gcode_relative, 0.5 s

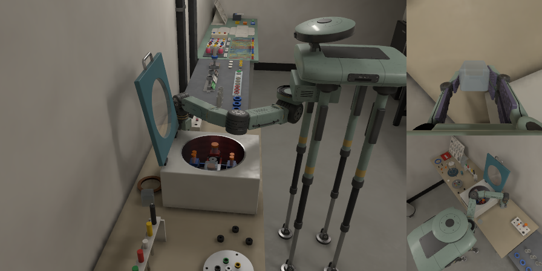R 755 38 72, 0 0 -100, -88 47 0, 52. Base. Camera 447 1542 1036, 11 -85 -52, -99 -13 0

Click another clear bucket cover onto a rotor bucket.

G91 G1 X-57.4 Y0.6 Z95.6 A-0.2 B0.1 C6.8 S39.8
